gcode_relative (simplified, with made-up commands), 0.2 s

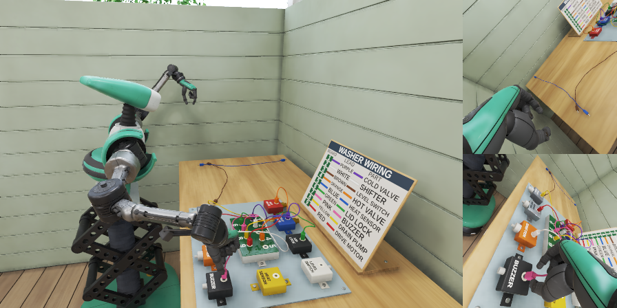R 267 -680 86, 16 -7 -98, 42 91 0, 11, tips 15 28 124, 15 65 125, 7 43 72, -10 40 66, -21 39 59. L 423 386 380, 0 -1 -100, -85 52 0, 16, tips 15 -25 124, 16 -68 125, 7 -43 74, -10 -40 65, -21 -39 60. Base. Camera 86 -1236 594, 33 89 -32, 94 -35 0

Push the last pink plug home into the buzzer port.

T1 G91 G1 X0.0 Y0.0 Z0.0 A0.0 B0.0 C0.0 S9.5
T1 M100 (thumb) -0.5 3.3 -0.1
T1 M100 (index) 0.0 -1.7 0.0
T1 M100 (middle) 0.5 -0.1 1.1
T2 G91 G1 X0.0 Y0.0 Z0.0 A0.0 B0.0 C0.0 S15.4
